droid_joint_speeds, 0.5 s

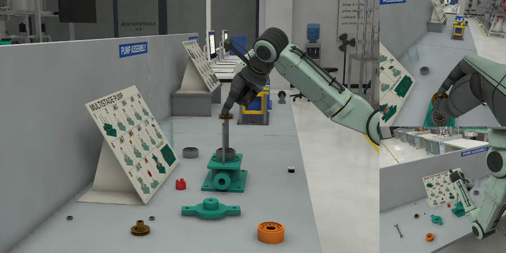R joints 3 8 123 -39 -99 87, 581 -154 221, 53 -5 -85, -11 -99 -1, 3, tips 19 39 149, 22 69 150, 8 54 75, -13 51 68. Torso joints 745. Base. Camera 432 1219 448, 18 -96 -20, -98 -18 -1

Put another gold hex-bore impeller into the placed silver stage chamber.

[0.00, -0.10, -0.15, 0.02, 0.20, 0.16, 1.00, 0.000, 0.000, 0.000, 0.000, 0.000, 0.000, 0.000, 0.000, 0.000, 0.000, 0.000, 0.000, 0.000, 0.000, 0.000, 0.000]
